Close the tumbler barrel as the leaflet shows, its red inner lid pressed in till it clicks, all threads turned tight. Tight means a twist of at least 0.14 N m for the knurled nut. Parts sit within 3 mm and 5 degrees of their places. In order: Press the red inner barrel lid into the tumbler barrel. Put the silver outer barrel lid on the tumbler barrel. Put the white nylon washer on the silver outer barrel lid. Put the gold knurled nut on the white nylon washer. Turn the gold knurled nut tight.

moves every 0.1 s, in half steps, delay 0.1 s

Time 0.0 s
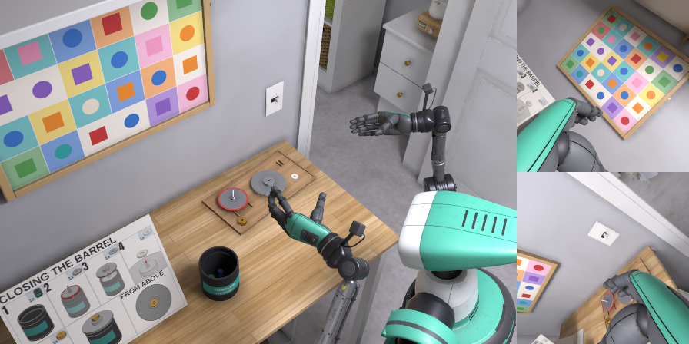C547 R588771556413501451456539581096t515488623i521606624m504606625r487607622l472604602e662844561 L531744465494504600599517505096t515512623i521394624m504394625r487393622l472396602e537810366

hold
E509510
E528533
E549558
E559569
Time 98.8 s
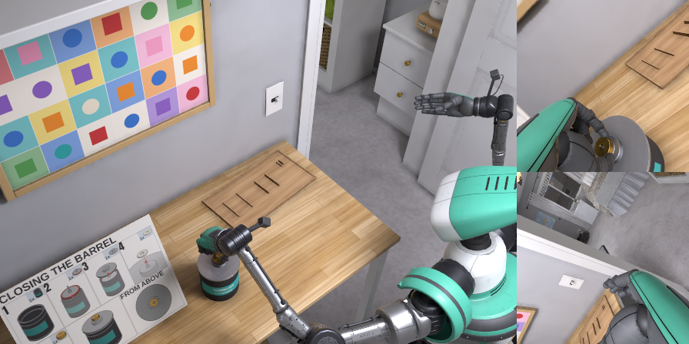C547 R640771584403501474477539589096t515488623i521606624m504606625r487607622l472604602e713844571 L482814471500600501560500420010t511472624i519438624m507455569r490459562l479459556e547812404

Lt498483497i503513496
Lt499483497i501513496
hold
Lt496498500i504499501
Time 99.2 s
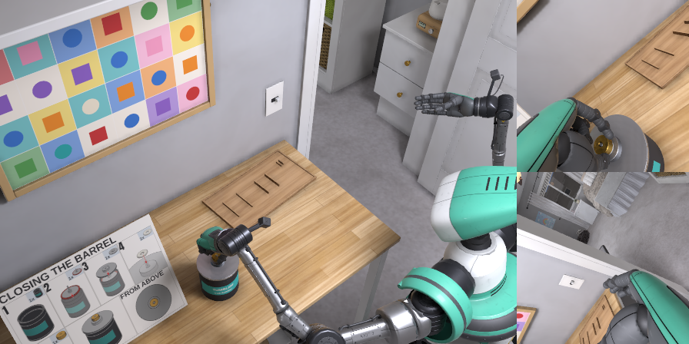C547 R640771584403501474476539589096t515488623i521606624m504606625r487607622l472604602e713844571 L482814470500600501560500420002t503467624i526444623m507455569r490459562l479459556e547812404

Lt495501500i506495501
Lt495502500i506494501
Lt498502500i501494501
Lt506505500i494493501
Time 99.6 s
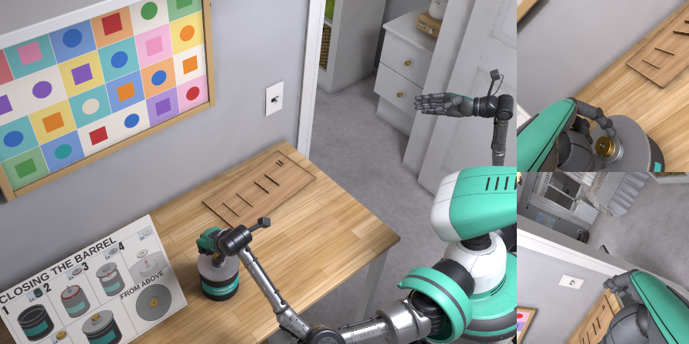C547 R640771584403501474477539589096t515488623i521606624m504606625r487607622l472604602e713844571 L482814471500600501560500420007t497470624i532440625m507455569r490459562l479459556e547812404

Lt513507500i487492500
Lt516506500i486494500
Lt511500499i491500499
Lt506493498i497508498
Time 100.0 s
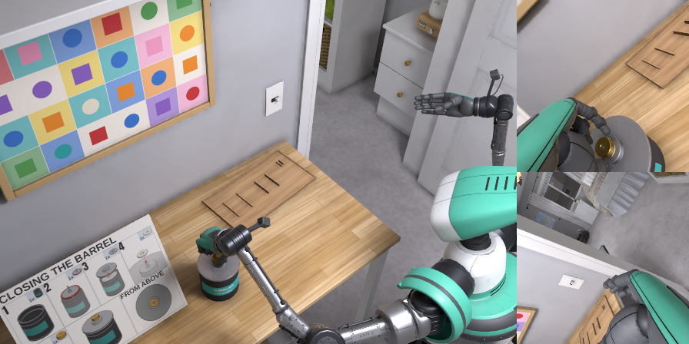C547 R640771584403501474477539589096t515488623i521606624m504606625r487607622l472604602e713844571 L482814471500600501560501420018t511476624i518431625m507455569r490459562l479459556e547812404

Lt502486497i500514497
Lt502485497i501514497
Lt498487497i502512497
Lt497487497
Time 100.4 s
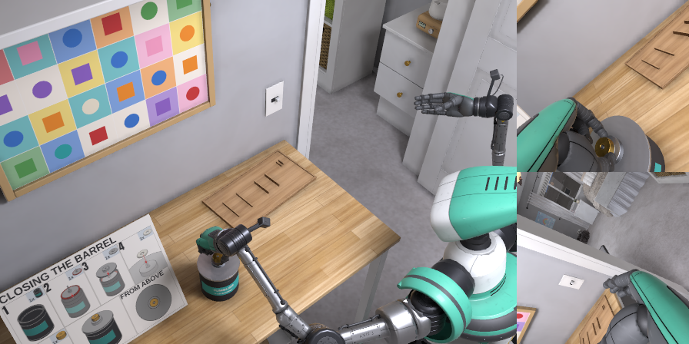C547 R640771584403501474477539589096t515488623i521606624m504606625r487607622l472604602e713844571 L482814471500600501560501420011t514472624i516437624m507455569r490459562l479459556e547812404

Lt497486497i504512496
Lt497485497i504513496
Lt497484497i504513496
Lt498483497i503513496
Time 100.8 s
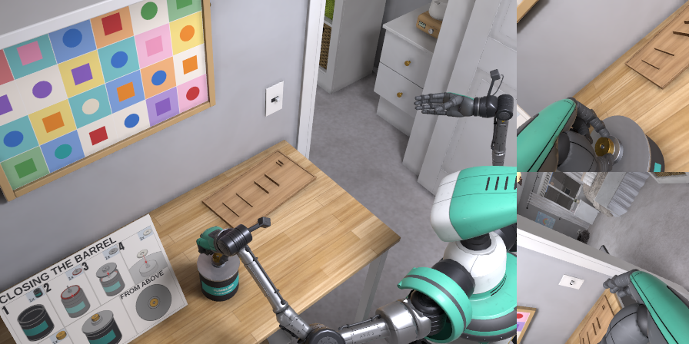C547 R640771584403501474477539589096t515488623i521606624m504606625r487607622l472604602e713844571 L482814471500600501560500420010t510472624i521439624m507455569r490459562l479459556e547812404

Lt499482497i502513496
Li500513496
Lt503483497
Lt495499500i504498501
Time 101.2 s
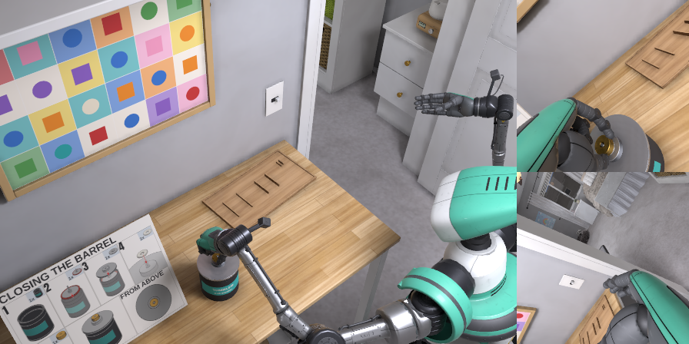C547 R640771584403501474476539589096t515488623i521606624m504606625r487607622l472604602e713844571 L482814470500600501560500420003t502468624i527444624m507455569r490459562l479459556e547812404

Lt495501500i506495501
Lt497502500i504494501
Lt504504499i498492500
Lt511507500i490492500
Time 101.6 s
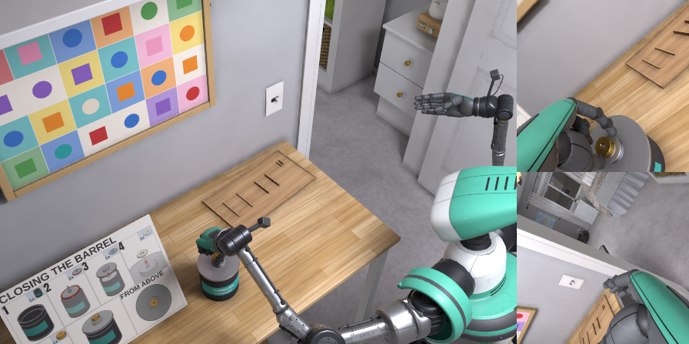C547 R640771584403501474477539589096t515488623i521606624m504606625r487607622l472604602e713844571 L482814471500600501560500420008t497470624i531439625m507455569r490459562l479459556e547812404

Lt515507500i486493500
Lt513503500i488497500
Lt508496499i494504499
Lt504488498i499512498
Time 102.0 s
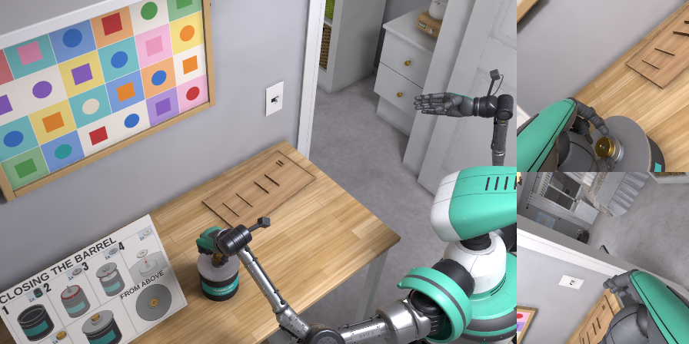C547 R640771584403501474477539589096t515488623i521606624m504606625r487607622l472604602e713844571 L482814471500600501560501420018t513476624i516431625m507455569r490459562l479459556e547812404

Lt502484497i501515497
Lt498487497i502513497
Lt497487497
Li503513496
